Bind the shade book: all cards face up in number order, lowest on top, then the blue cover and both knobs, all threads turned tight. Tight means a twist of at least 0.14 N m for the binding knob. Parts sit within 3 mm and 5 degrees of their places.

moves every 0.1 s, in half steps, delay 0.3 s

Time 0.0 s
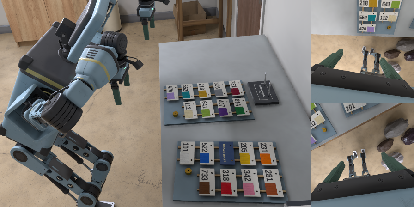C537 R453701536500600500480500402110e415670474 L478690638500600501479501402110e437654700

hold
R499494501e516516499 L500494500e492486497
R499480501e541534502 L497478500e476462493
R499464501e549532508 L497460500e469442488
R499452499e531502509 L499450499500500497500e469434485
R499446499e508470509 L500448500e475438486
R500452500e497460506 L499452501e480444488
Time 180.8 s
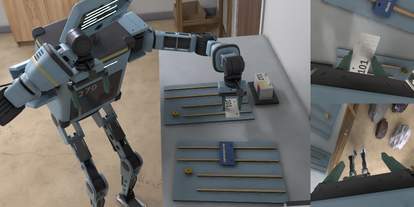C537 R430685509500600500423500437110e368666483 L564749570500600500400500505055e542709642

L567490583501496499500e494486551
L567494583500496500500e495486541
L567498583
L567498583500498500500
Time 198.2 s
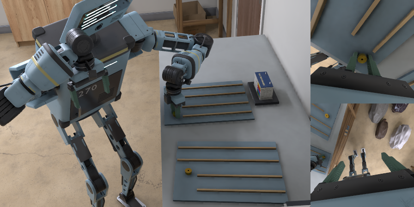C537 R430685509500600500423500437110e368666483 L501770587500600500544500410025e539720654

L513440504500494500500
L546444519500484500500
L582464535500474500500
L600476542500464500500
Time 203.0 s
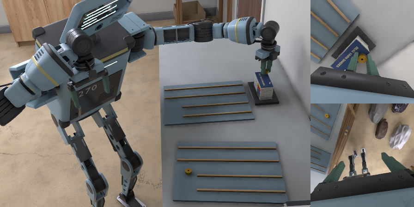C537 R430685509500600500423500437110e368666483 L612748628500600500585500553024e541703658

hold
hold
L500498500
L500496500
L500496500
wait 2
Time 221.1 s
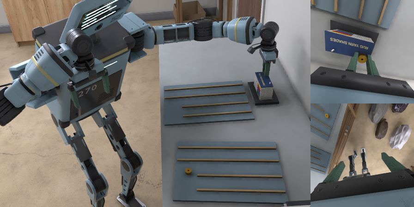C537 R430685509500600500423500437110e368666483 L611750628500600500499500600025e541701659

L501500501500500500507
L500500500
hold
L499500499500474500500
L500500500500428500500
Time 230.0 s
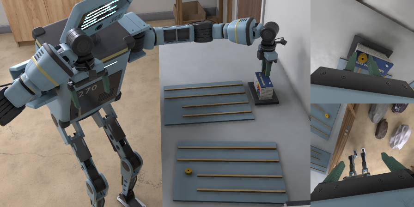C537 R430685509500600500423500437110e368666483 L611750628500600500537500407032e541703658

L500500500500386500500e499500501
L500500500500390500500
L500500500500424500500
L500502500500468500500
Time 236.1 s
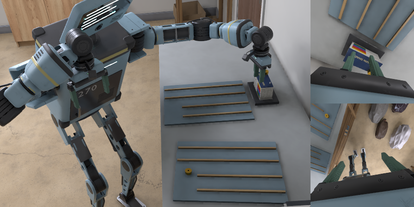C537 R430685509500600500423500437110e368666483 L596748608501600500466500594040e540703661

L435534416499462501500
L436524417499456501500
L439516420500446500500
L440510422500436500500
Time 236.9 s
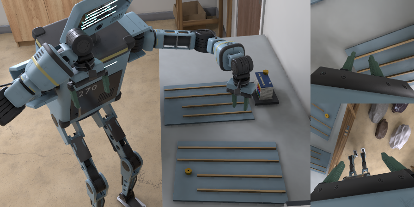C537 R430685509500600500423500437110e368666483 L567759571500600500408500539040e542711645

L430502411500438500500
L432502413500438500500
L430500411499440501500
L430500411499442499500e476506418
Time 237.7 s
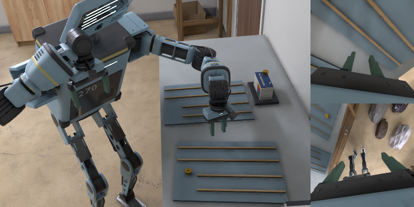C537 R430685509500600500423500437110e368666483 L537760533501600501412501453040e536715611

L432502413497456500500
L432500413499458501500
L433500414500462500500
L441502426499472499500
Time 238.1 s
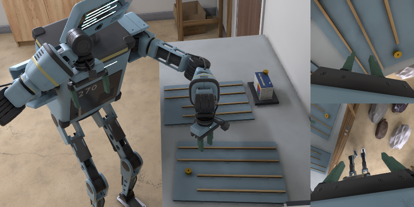C537 R430685509500600500423500437110e368666483 L524760516500600500431501428040e525716592

L455502443499480499500
L474500464500488500500
L483500480500494500500
L493500490
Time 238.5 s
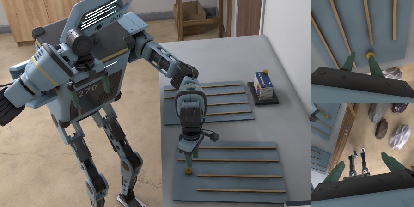C537 R430685509500600500423500437110e368666483 L510760499500600501450501414040e511714576

hold
hold
hold
hold
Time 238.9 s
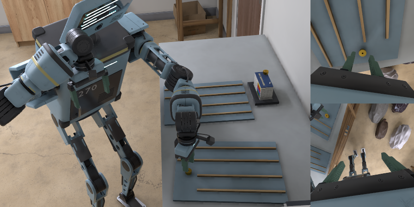C537 R430685509500600500423500437110e368666483 L509760497500600501451501413040e507712573

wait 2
L500510500500488500496e503500503
L500518500500476500500
L501522499499472499500
L500522497497472500500
L499526499499480501500
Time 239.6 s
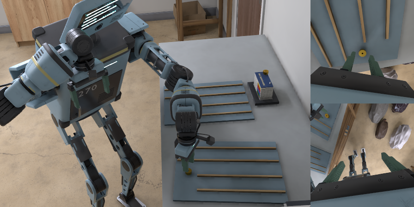C537 R430685509500600500423500437110e368666483 L509762497500600501456501410036e507713573

L500528500500490500500
L500522500500496500500
L500514500
L500508500
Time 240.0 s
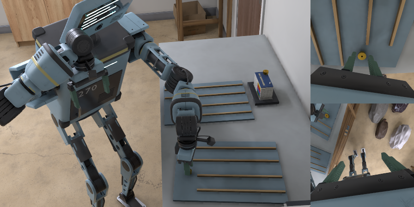C537 R430685509500600500423500437110e368666483 L509767497500600500472500404036e506716574

hold
hold
hold
L500500500500500500479
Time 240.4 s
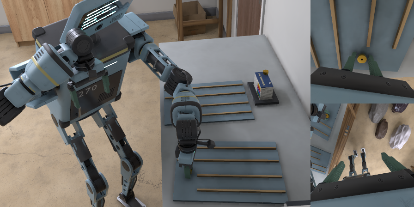C537 R430685509500600500423500437110e368666483 L509770497500600500474500404036e506717574

hold
hold
hold
L501482501
L503452503500498500500
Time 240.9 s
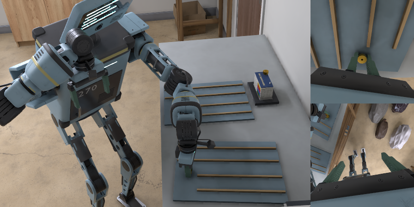C537 R430685509500600500423500437110e368666483 L509770497500600500474500404024e506717574

L522440520500490500500
L550454549500478500500
L573474569500468500500e570504563
L578484574501460501500e566504567
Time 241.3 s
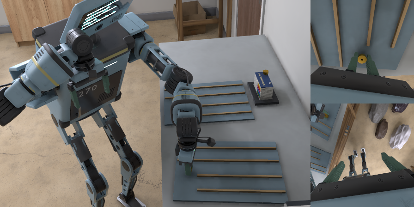C537 R430685509500600500423500437110e368666483 L511762498500600500476500403024e509714575

L578484574501454501500
L577486576501454501500
L580484576500452500500
L580484576500448500500
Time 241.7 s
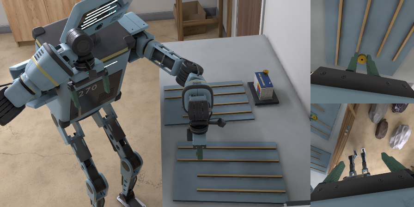C537 R431685509500600500423500437110e368666483 L525757512500600500501500400024e523716590

L578484574500446500500e537498564
L580484576501442499500e535492564
L578484577501436499500e535480567
L575484577500430500500e529480567
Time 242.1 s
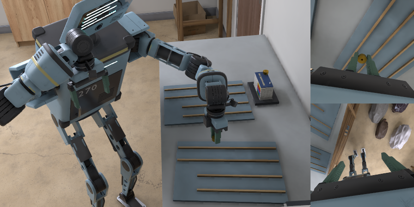C537 R430685509500600500423500437110e368666483 L542754528500600500538500407024e532717605

L575484580500434500500e523486564
L574486581500444500500
L571486584500450500500
L570484586500452500500
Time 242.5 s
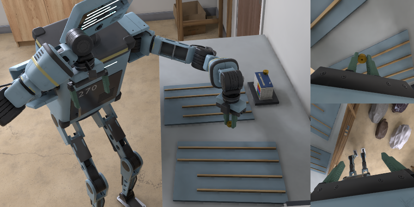C537 R430685509500600500423500437110e368666483 L561750548500600500581500441024e539713619

L567484586500452500500
L565486587500448500500
L565490587501448499500e506484552
L567492591501448499500
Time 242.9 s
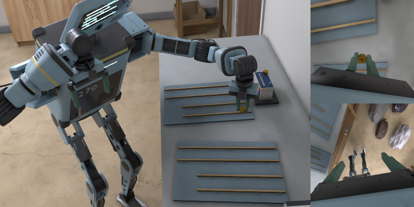C537 R430685509500600500423500437110e368666483 L574747564500600500595500470024e541712632

L565494590500452500500
L565496587500454500500
L567500588500456500500
L565500587501462499500
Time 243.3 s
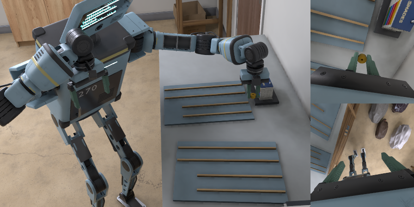C537 R430685509500600500423500437110e368666483 L589745583500600500600500509024e542709643

L558502580501470499500
L547500563500478500500
L532500544500486500500
L518500524501492499500
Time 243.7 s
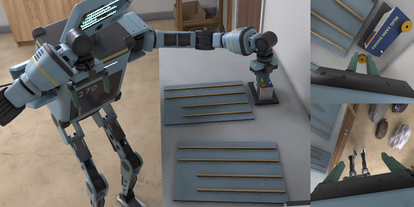C537 R430685509500600500423500437110e368666483 L603745602500600500592500539024e542707647

L510500513
hold
hold
hold
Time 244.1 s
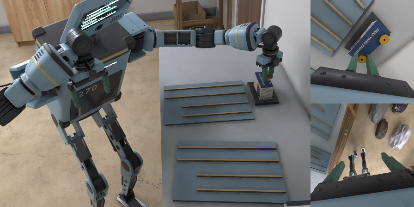C537 R430685509500600500423500437110e368666483 L609745611500600500588500548024e543706646

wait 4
L501500499
L503500494
L506502492
L506502489
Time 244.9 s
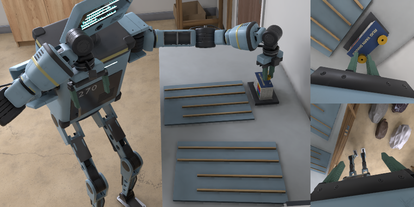C537 R430685509500600500423500437110e368666483 L610745611500600500588500547024e543705646

L506502489
L506502492
L506504492
L503506494
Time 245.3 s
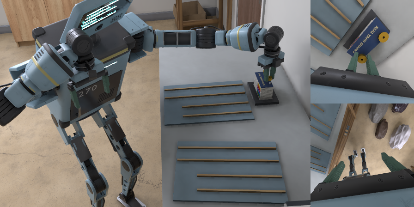C537 R430685509500600500423500437110e368666483 L611746609500600500588500547024e543705643

L501506499
L501508501
L500508503
L500508500
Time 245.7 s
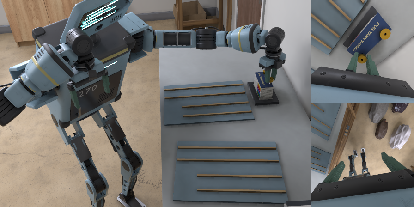C537 R430685509500600500423500437110e368666483 L611747608500600500588500547024e543705641

L500508500
L499506499
L500504500
L500500500
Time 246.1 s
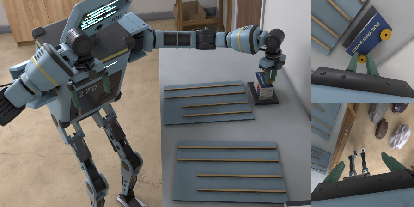C537 R430685509500600500423500437110e368666483 L611749608500600500588500547024e543706641

hold
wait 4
L500500500500548500500
L500500500500596500500
L500500500499616501500
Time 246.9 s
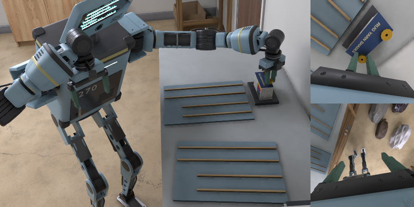C537 R430685509500600500423500437110e368666483 L611749608500600500590500544024e543706641

L499500499499616501500
L499500499500618500500
L497500500500618500500
L497500500500618500500
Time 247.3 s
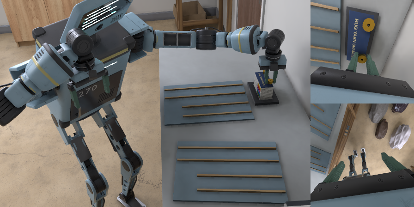C537 R430685509500600500423500437110e368666483 L612749608500600500592500461024e543705641

L496500499501618501500e500492503
L494500500501618501500
L496500501501618501500
L494500503501618501500
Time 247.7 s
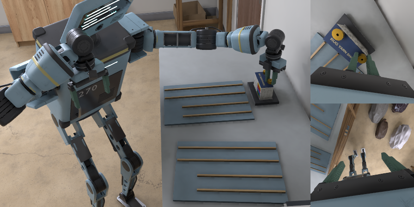C537 R431685509500600500423500437110e368666483 L612749608501600500540500408024e543704642

L494500503501618501500
L494500503501618501500
L496500504501616501500
L496500504503616500500e501492504
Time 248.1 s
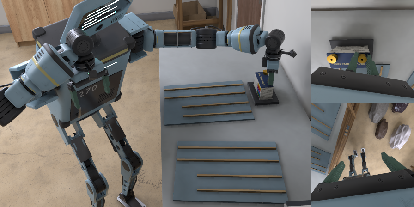C537 R431685509500600500423500437110e368666483 L612749607501600499445500416024e543704642

L497500506503618500500
L497500506503618500500
L499500507503616500500
L499500507503616500500
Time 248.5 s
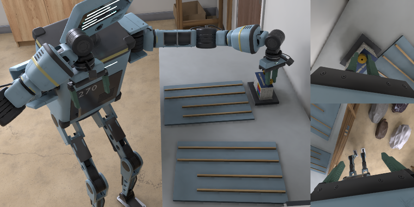C537 R430685509500600500423500437110e368666483 L612749607500600499402500478024e543703642

L499500507501618499500
L501500507501616499500
L501500507501616499500e501494504
L503500506501616499500
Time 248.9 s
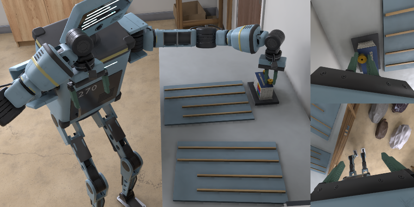C537 R430685509500600500423500437110e368666483 L611749607500600499428500569024e543703642

L503500506501608499500
L503500506501568499500
L504500504501524499500
hold
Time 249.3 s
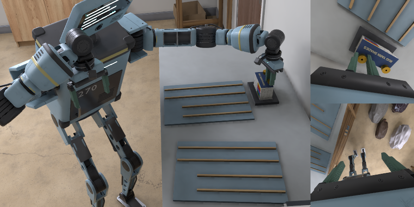C537 R430685509500600500423500437110e368666483 L611749607500600500499500600024e543702643

hold
L500500500500500500500
hold
hold
hold
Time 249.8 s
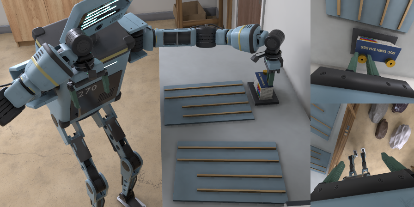C537 R430685509500600500423500437110e368666483 L611749607499600500504500600024e543702643

L501500501500500500510
L501500501500500500508
hold
hold
L499500499500496500500
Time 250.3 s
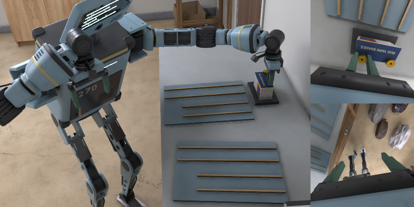C537 R430685509500600500423500437110e368666483 L611749607499600500505500600031e543702642

L500500500501464499500
L501500501501426499500
L503500503500402500500
L501502501500390500500
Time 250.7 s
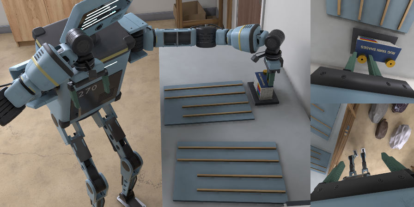C537 R430685509500600500423500437110e368666483 L611749607500600500486500599032e543702643

L500500500500386500500
L499500499500384500500
L499500499500382500500e501500499
L500500500500382500500
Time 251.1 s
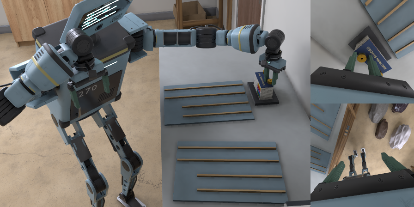C537 R430685509500600500423500437110e368666483 L612749608500600500418500557032e543703642

L500500500500384500500
L500502500500384500500
L501500499500384500500
L500500500500384500500e500498500
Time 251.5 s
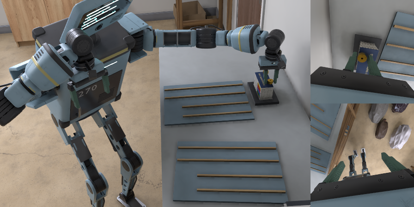C537 R430685509500600500423500437110e368666483 L611749608500600500404500473032e543704642

L499500499500384500500
L500498500500384500500
L500500500500382500500
L500502500500382500500
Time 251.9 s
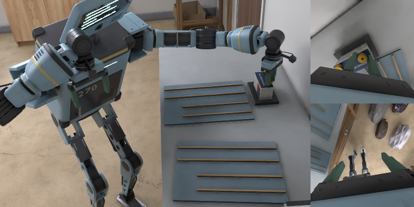C537 R430685509500600500423500437110e368666483 L611749608500600500448500414032e543704642

L500502500500384500500
L500500500500384500500
L500500500500384500500e500500500
L500500500500384500500
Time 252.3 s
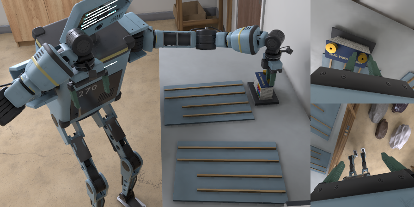C537 R430685509500600500423500437110e368666483 L612749607500600500533500406032e543706641

L500500500500384500500
L499500499500384500500
L500500500500382500500
L500500500500384500500
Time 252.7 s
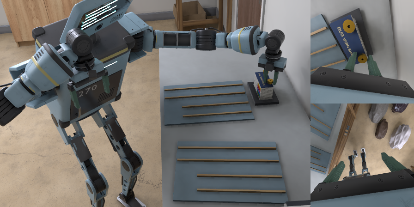C537 R430685509500600500423500437110e368666483 L612749607500600500597500475032e543706640

L500500500500410500500e500500500
L500500500501456499500
hold
hold
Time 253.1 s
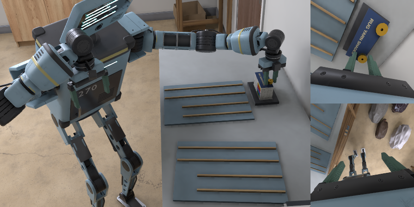C537 R430685509500600500423500437110e368666483 L611749607500600500591500542032e543707640

hold
L500500500500500500487
hold
hold
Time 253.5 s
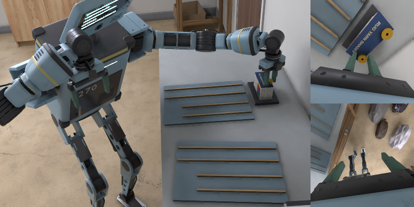C537 R430685509500600500423500437110e368666483 L611749607500600500589500546031e543707640

hold
L500500500499526501500
L500500500499572501500
L500500500500604500500
L499500499500614500500
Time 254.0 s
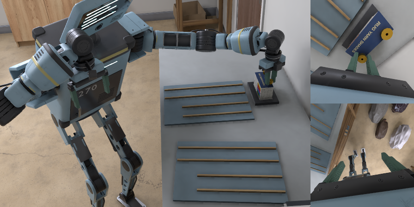C537 R430685509500600500423500437110e368666483 L612749607500600500589500545025e543707640

L499500499500616500500
L499500499501618501500
L499500499501618501500e500490503
L499500499500618500500
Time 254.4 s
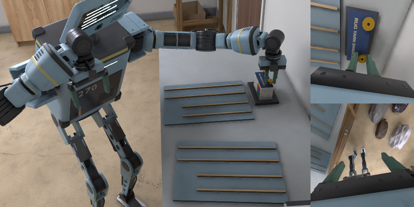C537 R430685509500600500423500437110e368666483 L612749607501600500596499471025e543706640

L497500500500618500500
L497500500501616501500
L497500500501616501500
L497500500501616501500
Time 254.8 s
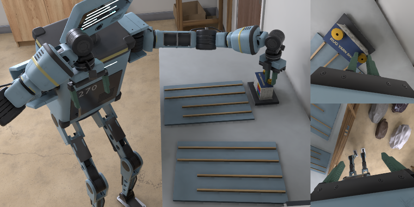C537 R430685509500600500423500437110e368666483 L612749607501600500528500404025e543705641

L499500501501618501500
L499500501501616501500
L499500501501616501500e500488503
L499500501501618501500
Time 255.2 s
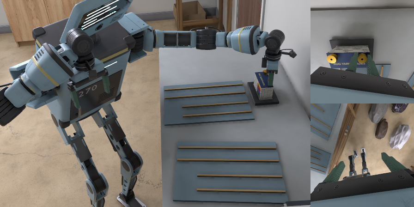C537 R430685509500600500423500437110e368666483 L612749607501600500455500411025e543705641

L499500501500618500500
L499500501500616500500
L499500501501616501500
L500500503500616500500
